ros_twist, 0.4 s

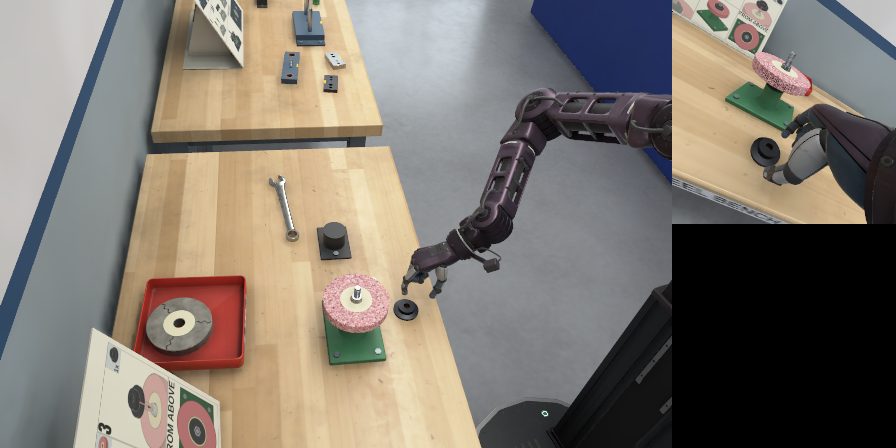R 423 -274 50, 23 16 -96, 93 -32 17, 30, tips 13 10 105, 13 68 105, 5 37 62, -9 33 55, -18 33 50. Base. Camera 861 316 940, -27 -65 -71, -94 34 5

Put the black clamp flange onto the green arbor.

twist: {linear: {x: 0.007, y: -0.026, z: 0.005}, angular: {x: 0.67, y: -0.07, z: -0.68}}
gripper: {position: 0.030}
thumb: {thumb_x: 0.000, thumb_y: 0.000, thumb_z: 0.000}
index: {index_x: 0.000, index_y: 0.000, index_z: 0.000}
middle: {middle_x: 0.000, middle_y: 0.000, middle_z: 0.000}
ring: {ring_x: 0.000, ring_y: 0.000, ring_z: 0.000}
little: {little_x: 0.000, little_y: 0.000, little_z: 0.000}
cmd_vel: {linear: {x: 0.000, y: 0.000}, angular: {z: 0.000}}
